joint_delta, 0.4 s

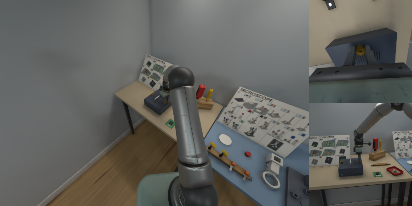R joints -5 48 -9 81 8 52 139, 652 -3 92, 0 1 -100, -57 82 0, 24. Torso joints 588. Head -5 46. Camera 13 144 741, 69 -6 -72, -8 -100 0

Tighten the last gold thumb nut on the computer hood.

R518499527499475499397511
